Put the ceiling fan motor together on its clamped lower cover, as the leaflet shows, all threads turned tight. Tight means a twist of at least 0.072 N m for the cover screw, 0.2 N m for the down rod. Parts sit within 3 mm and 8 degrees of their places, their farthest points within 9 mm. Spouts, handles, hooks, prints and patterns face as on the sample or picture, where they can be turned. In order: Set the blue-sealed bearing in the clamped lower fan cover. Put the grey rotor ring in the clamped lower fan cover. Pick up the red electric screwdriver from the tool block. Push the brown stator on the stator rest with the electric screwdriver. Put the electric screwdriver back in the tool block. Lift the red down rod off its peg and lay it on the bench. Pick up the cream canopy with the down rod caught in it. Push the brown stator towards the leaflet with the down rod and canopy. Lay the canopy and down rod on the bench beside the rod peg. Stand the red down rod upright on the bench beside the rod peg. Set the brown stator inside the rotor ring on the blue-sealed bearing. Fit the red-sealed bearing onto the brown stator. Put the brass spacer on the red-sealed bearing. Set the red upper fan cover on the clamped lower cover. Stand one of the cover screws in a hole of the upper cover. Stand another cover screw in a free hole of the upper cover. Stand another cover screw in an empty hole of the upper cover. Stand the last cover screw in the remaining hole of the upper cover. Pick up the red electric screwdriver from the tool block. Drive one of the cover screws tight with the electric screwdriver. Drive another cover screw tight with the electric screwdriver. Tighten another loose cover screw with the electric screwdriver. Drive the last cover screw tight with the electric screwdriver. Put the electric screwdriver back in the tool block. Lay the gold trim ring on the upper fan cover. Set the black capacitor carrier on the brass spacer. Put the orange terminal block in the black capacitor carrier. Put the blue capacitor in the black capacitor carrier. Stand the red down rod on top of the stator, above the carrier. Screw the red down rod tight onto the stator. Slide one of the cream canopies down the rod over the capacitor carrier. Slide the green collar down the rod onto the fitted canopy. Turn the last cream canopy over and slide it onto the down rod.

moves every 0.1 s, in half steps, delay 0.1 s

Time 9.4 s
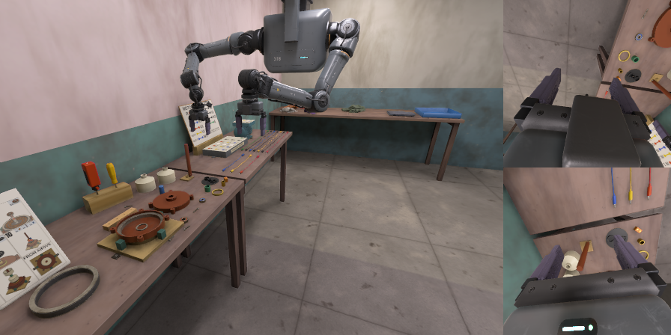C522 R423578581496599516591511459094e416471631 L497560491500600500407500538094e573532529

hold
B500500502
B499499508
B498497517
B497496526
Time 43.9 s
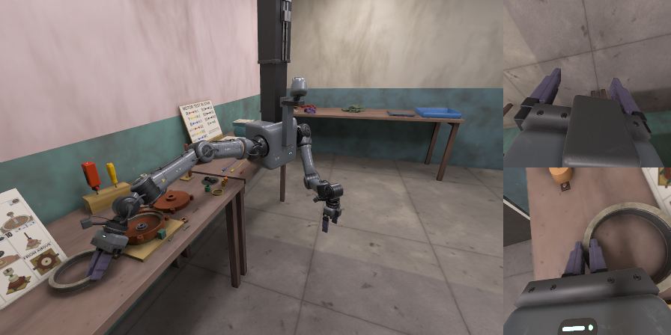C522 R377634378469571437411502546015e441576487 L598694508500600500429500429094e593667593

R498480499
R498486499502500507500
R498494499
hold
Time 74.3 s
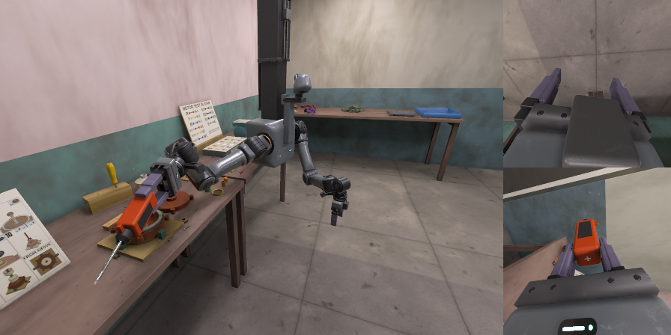C522 R433569369478522405498403477045e440609489 L610691518500600500440500420094e593664601

L500514500e500514500
L501512498e500512500
R500500500 L501510498
hold
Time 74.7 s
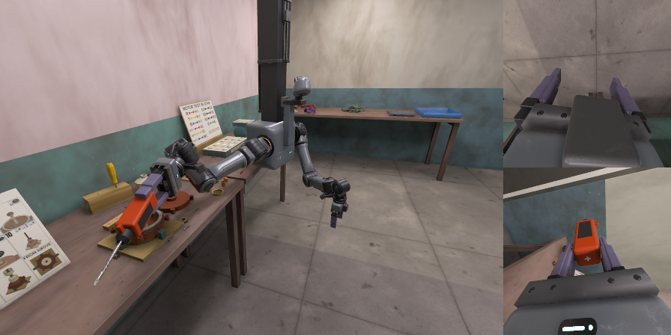C522 R433569369478522405498403478045e440610488 L610694518500600500440500420094e593666601

hold
hold
R500500500508490542500
R500500500518480583500
R500498500522478597500
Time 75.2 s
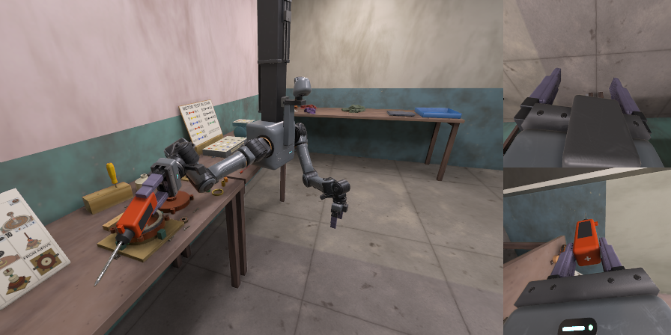C522 R433570369478522405521406474045e439608490 L611694518500600500440500420094e593666601

R498498499522478597500e489484509
R501498498521478599500
R501498498521478599500
R500498500521478599500
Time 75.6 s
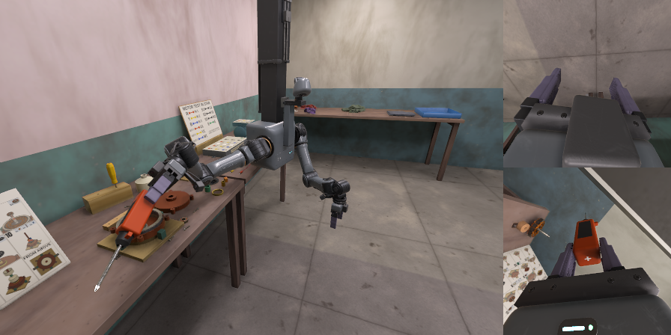C522 R433569369478522405582452470045e436604492 L610694518500600500440500420094e593667601

R497500501522478597500e493484510
R500498500522478597500
R501498498521478599500
R501498498521476599500
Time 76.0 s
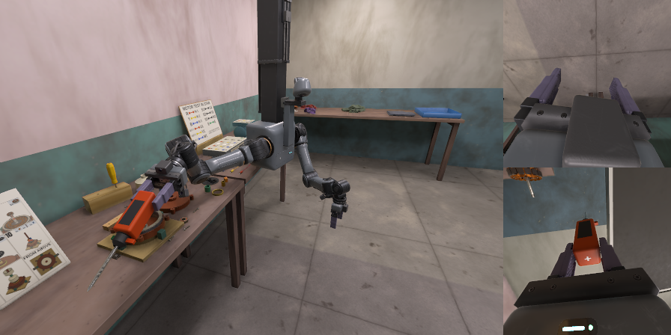C522 R433570369478522405595526484045e433600495 L610694518500600500440500420094e593667601

R500498500522476597500
R497500501522478597500
R500500500521478599500e489476513
R500498500521478599500
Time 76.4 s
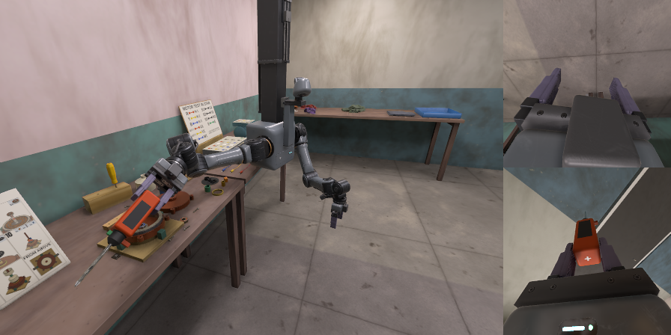C522 R433570369478522405552585508045e431593498 L610694518500600500440500420094e593667601

R500498500521478599500
R498500499521478599500
R498498499522478597500
R500498500522478597500
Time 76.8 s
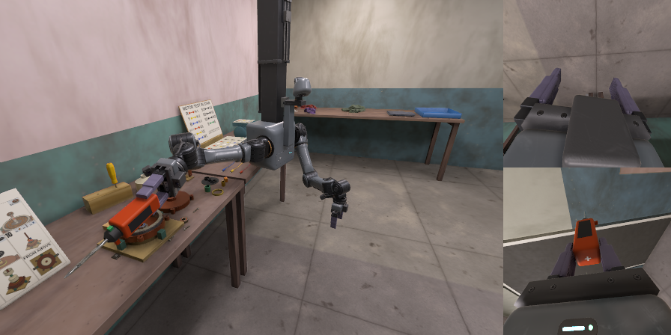C522 R433570369478522405478594527045e429584502 L610694518500600500440500420094e593667601

R500498500521478599500e498450520
R500498500521478599500
R498498499522476597500
R498498499522476597500
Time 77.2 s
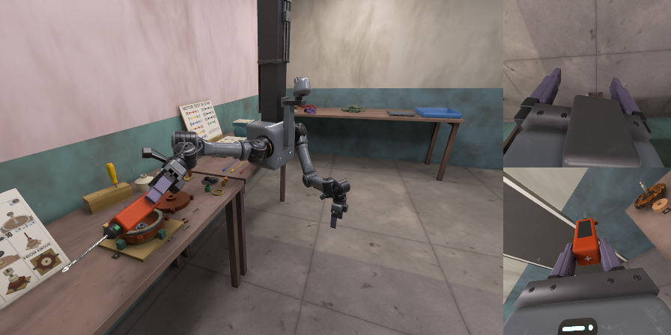C522 R433570369478522405417547530045e430572506 L610694518500600500440500420094e593667601

R498498499521478599500e514442515
R500498500521478599500
R500498500522478597500 L500500500
R500498500522478597500
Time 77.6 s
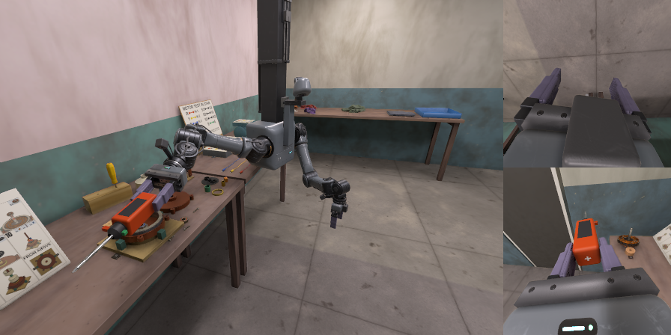C522 R433569369478522405405471515045e434558509 L610694518500600500440500420094e593667601

R498502499519480592500
R487514496514490563500
R473532492508500534500
R458552487507506525500
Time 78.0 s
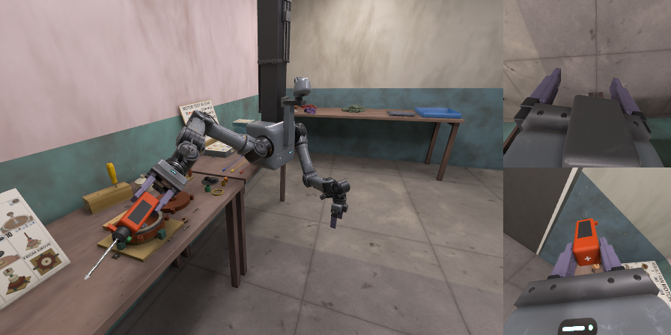C522 R431572368476522406435424498045e440550509 L610694518500600500440500420094e593667601

R445568482506508527500
R441576481507510530500
R441576481510510528500e511526459
R443574482512510529500e511532457
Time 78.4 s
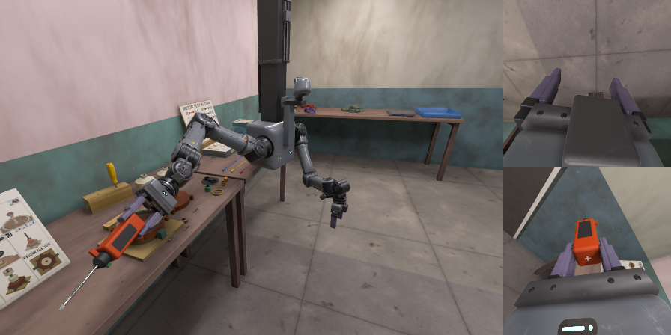C522 R420587364465522409453412496045e443554501 L610694518500600500440500420094e593667601

R443574482512510529500
R441576481514508530500
R440576483514508530500
R440576483514510528500
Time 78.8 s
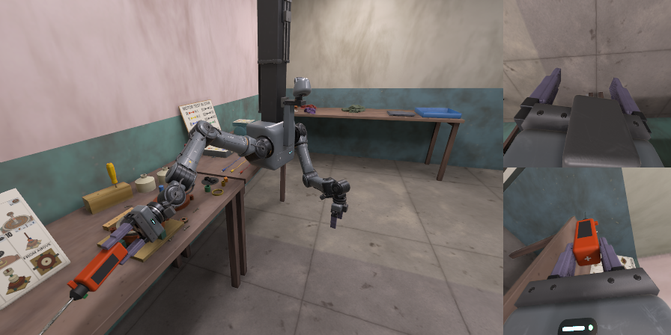C522 R407604360454523414473404489045e446563490 L610694518500600500440500420094e593667601

R444572484513510525500
R464556488508506519500
R483540495505504512500
R492522498503502505500
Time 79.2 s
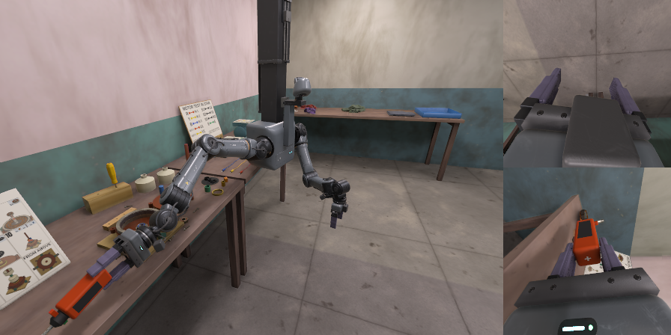C522 R397619358446522419489402481045e449573482 L610694518500600500440500420094e593667601

R496510499
hold
R499500497499500502500
hold
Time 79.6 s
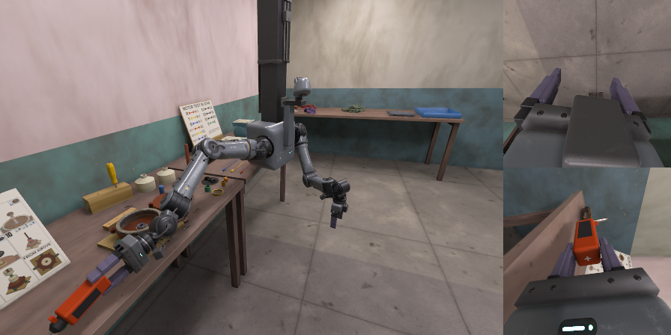C522 R396621358445522419490403480045e450575482 L610694518500600500440500420094e593667601

hold
hold
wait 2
R500496500
hold
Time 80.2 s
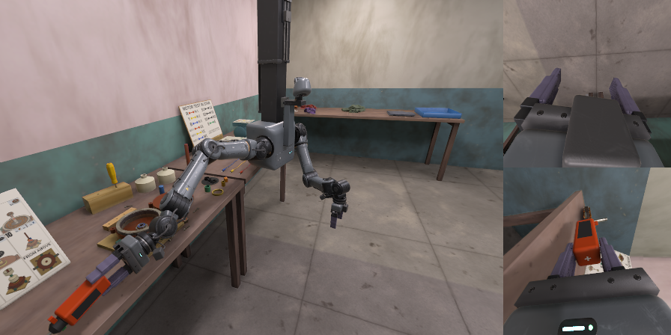C522 R396621357445522419490403480045e450575482 L610694518500600500440500420094e593667601

R498496499
hold
hold
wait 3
R497504497
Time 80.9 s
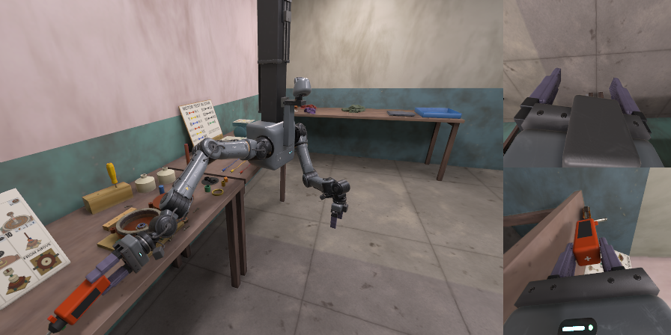C522 R396621357445522419490403480045e450574482 L610694518500600500440500420094e593667601

R491510495
R487516496
R485518495499500502500
R485522493
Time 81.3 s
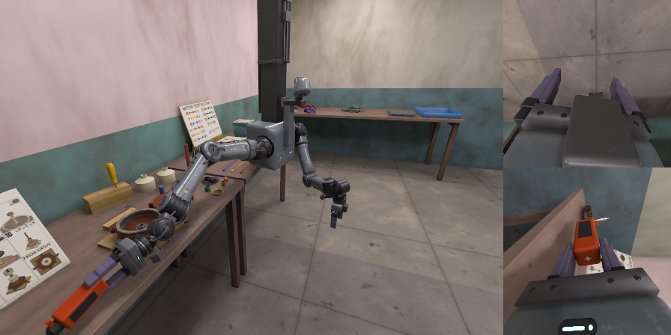C522 R393625357445522419490403479045e450579480 L610694518500600500440500420094e593667601

R485518493499498502500
R488512490
R490504486
R494502486
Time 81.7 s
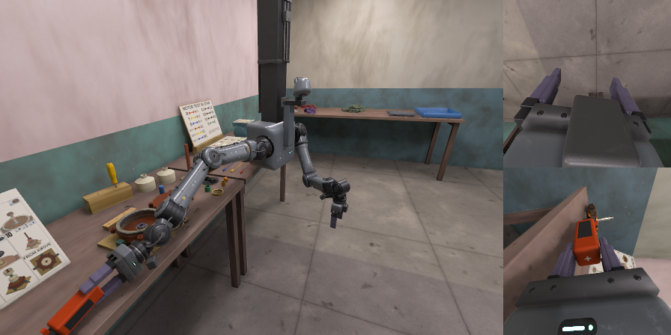C522 R391628354446522419491403479045e451585478 L610694518500600500440500420094e593667601

R494500486
R494500486
R494502486
R497500484
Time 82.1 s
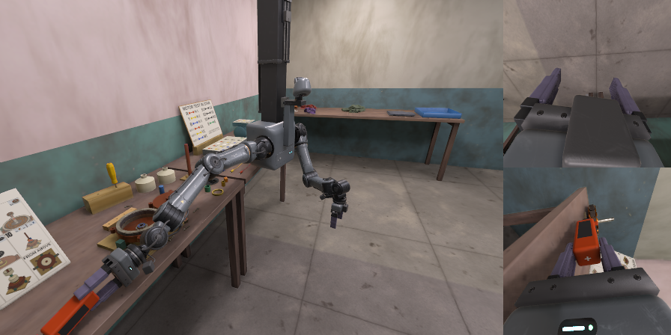C522 R390628351446522419491403479045e452592477 L610694518500600500440500420094e593667601

R494502486
R495500490
R495502494
hold
